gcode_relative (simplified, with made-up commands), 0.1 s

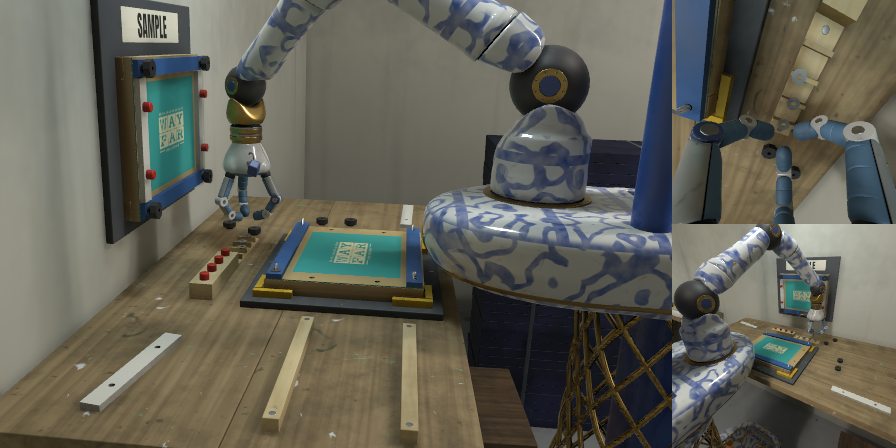R 560 -177 53, 0 0 -100, 99 -13 0, 24, tips 0 -20 132, 17 10 133, -17 10 133. Base. Camera 258 1014 384, 10 -96 -27, -99 -12 3

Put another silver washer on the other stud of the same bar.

G91 G1 X0.7 Y-2.2 Z-3.4 A0.3 B-0.1 C-0.4 S24.2
